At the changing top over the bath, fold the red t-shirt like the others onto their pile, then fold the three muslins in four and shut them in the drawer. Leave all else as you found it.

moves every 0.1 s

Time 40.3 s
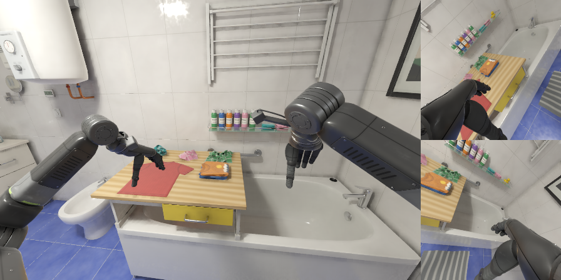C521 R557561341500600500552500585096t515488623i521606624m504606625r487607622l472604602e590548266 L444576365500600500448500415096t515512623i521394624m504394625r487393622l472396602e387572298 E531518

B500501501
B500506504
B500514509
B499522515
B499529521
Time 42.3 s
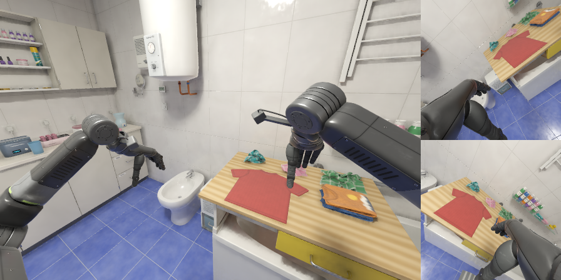C521 R557561341500600499552500585096t515488623i521606624m504606625r487607622l472604602e593548264 L444576365500600500448500415096t515512623i521394624m504394625r487393622l472396602e389571298 E531518

B500517511
B500509506
B503504502
B510504500
B519508500
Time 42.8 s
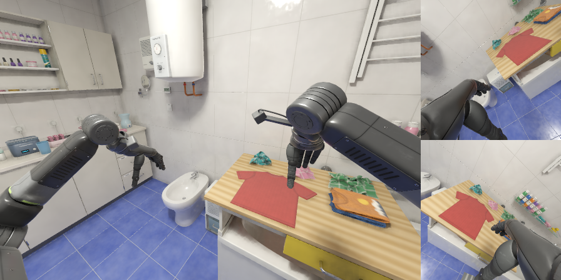C521 R557561341500600500552500585096t515488623i521606624m504606625r487607622l472604602e591548267 L444576365500600500448500415096t515512623i521394624m504394625r487393622l472396602e387571300 E531518

B528514500
B538519500
B546522500
B552525500
B555527500
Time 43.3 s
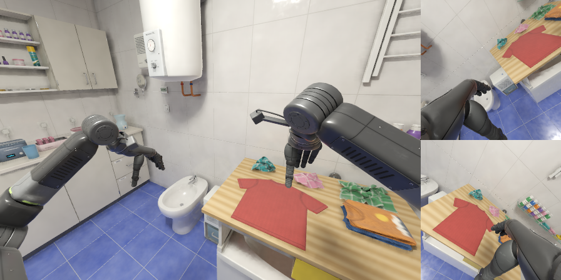C521 R556561341500600500552500585096t515488623i521606624m504606625r487607622l472604602e589547263 L444576365500600500448500415096t515512623i521394624m504394625r487393622l472396602e386572295 E531518

B559529500
B561530501
B563530501
B561529500
B558528500
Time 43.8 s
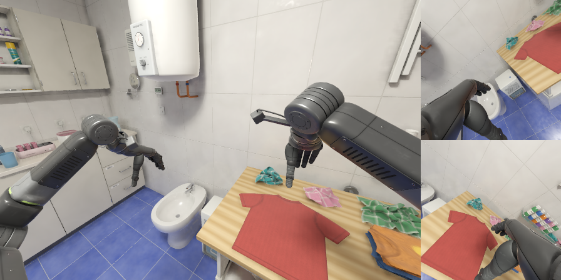C521 R556561341500600499552500585096t515488623i521606624m504606625r487607622l472604602e590547262 L444576365500600500448500414096t515512623i521394624m504394625r487393622l472396602e386572294 E531518

B553526500
B547523501
B539519500
B531515500
B522511500
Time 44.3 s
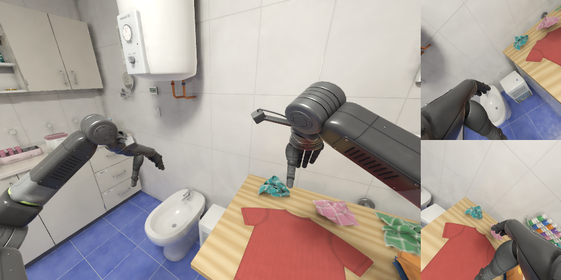C521 R556561340500600499552500585096t515488623i521606624m504606625r487607622l472604602e590547263 L444576364500600500448500414096t515512623i521394624m504394625r487393622l472396602e386572296 E531518

B512506500
hold
hold
hold
hold
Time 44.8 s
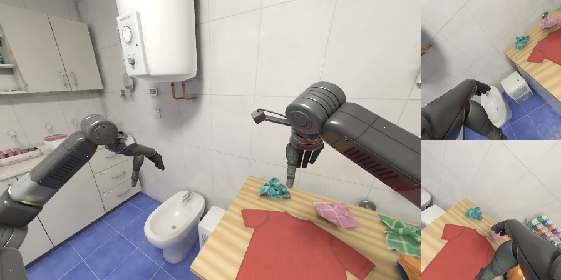C521 R557561341500600500552500585096t515488623i521606624m504606625r487607622l472604602e590547266 L444576365500600500448500415096t515512623i521394624m504394625r487393622l472396602e387572299 E531518

hold
hold
hold
hold
hold
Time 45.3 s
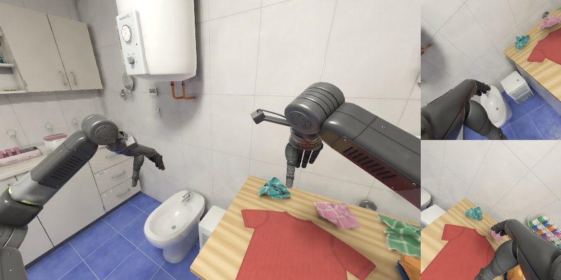C521 R557561341500600500552500585096t515488623i521606624m504606625r487607622l472604602e590547266 L444576365500600500448500415096t515512623i521394624m504394625r487393622l472396602e387571298 E531518

hold
E499501
E484514
E455538
E423565
E401583
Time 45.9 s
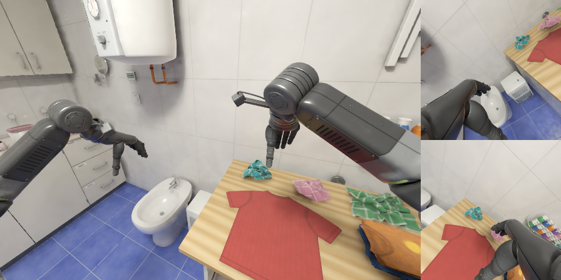C528 R539558349500600500539500592096t515488623i521606624m504606625r487607622l472604602e583544279 L424573356500600500461500408096t515512623i521394624m504394625r487393622l472396602e377568282 E523525

E398586
E416571
hold
hold
hold
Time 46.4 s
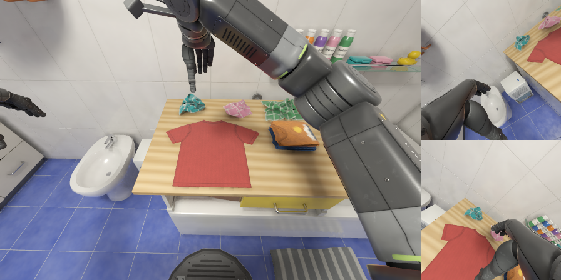C547 R488550357500600500501500600096t515488623i521606624m504606625r487607622l472604602e556536309 L379565320500600500499500400096t515512623i521394624m504394625r487393622l472396602e364560233 E501544

hold
hold
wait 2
B502500500
B512502500
B526504500
